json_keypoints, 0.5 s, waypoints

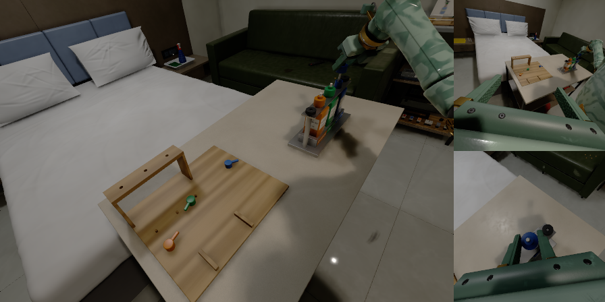R -75 -757 221, 7 -62 -78, -99 -13 0, 32. L 395 108 425, 14 -93 -35, -99 -13 -6, 110. Base. Camera 350 -117 509, -1 -74 -67, -99 12 -12
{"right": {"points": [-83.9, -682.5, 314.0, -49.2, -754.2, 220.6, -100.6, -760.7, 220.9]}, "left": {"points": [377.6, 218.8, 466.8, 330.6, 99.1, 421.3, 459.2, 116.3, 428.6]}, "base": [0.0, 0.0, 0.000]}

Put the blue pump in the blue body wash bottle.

{"right": {"points": [-84.8, -681.6, 289.6, -65.3, -755.5, 196.6, -85.1, -758.2, 196.7]}, "left": {"points": [377.5, 219.0, 467.2, 330.3, 99.3, 421.9, 458.9, 116.4, 429.0]}, "base": [0.0, 0.1, 0.000]}
